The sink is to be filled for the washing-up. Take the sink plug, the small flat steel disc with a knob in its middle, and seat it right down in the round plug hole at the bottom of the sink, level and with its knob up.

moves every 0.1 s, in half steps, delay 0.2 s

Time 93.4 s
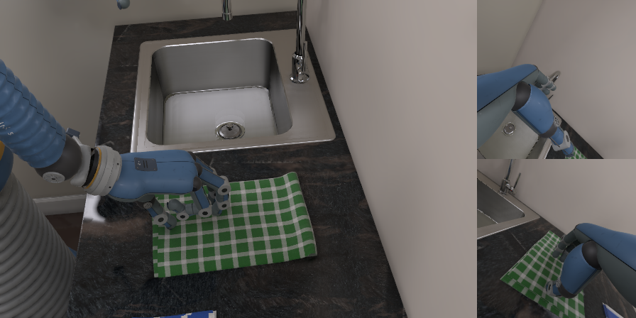C543 R462708436525597506594474523073t526526698i542625699m511626699r482565607e386552391 L446629530568539438433497426154t526517696i537333699m507332700r478331694e352547631

R469502520
R479500512t501495500
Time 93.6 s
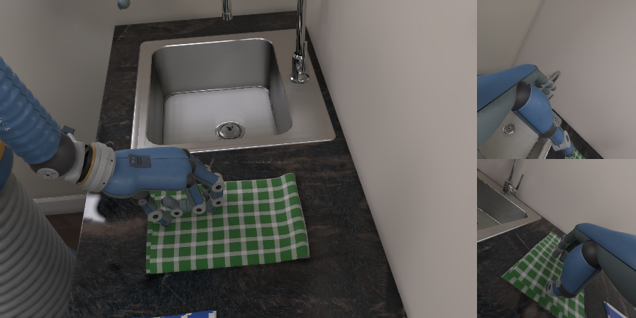C543 R459708438525597506594474523073t526527698i542625699m511626699r482565607e386551393 L446629530568539438433497426154t526517696i537333699m507332700r478331694e352547631

hold
Rt502495501
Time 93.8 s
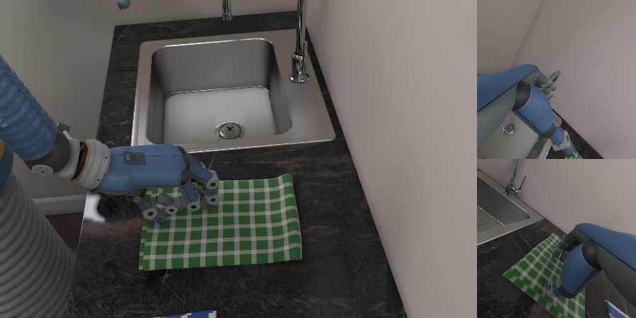C543 R457708440525597506594474523073t526526698i542625699m511626699r482565607e386551394 L446629530568539438433497426154t526517696i537333699m507332700r478331694e352547631

hold
hold
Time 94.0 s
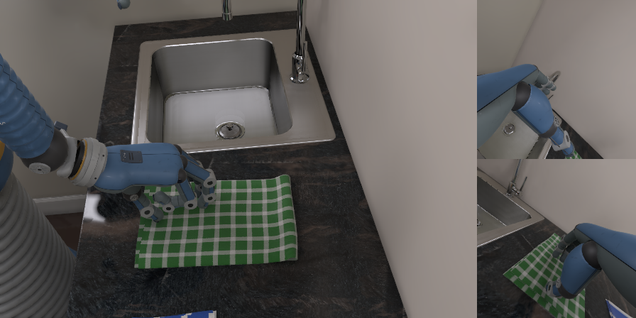C543 R456708440525597506594474523075t526525697i542625699m511626699r482565607e386551394 L446629530568539438433497426154t526517696i537333699m507332700r478331694e352547631

R496490501t502486500i500509500m500508500
R496476501501500496500t502483500i500510500m500510500
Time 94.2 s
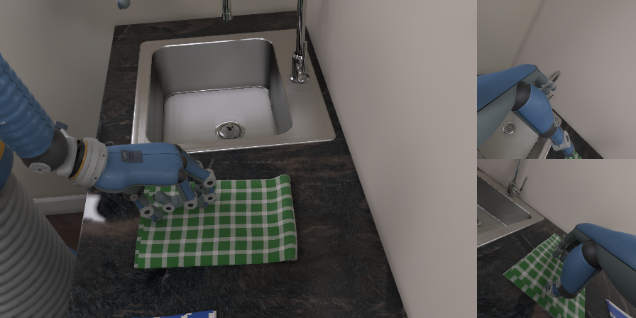C543 R457708440525597506594475523075t526525698i542625699m511626699r482565607e386551394 L446629530568539438433497426154t526517696i537333699m507332700r478331694e352547631

R494448501501500494500t501483499
R492424498501500494500t500493500
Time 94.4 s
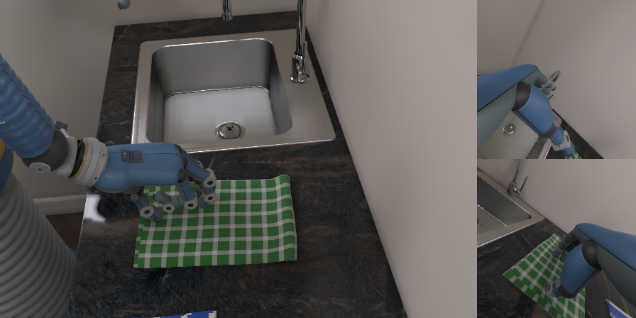C543 R456706440525597506594474523092t528514698i542632699m511632699r482565607e385550394 L446629530568539438433497426154t526517696i537333699m507332700r478331694e352547631

R490404500501500494500t499503500
R486400499501500494500t499507500
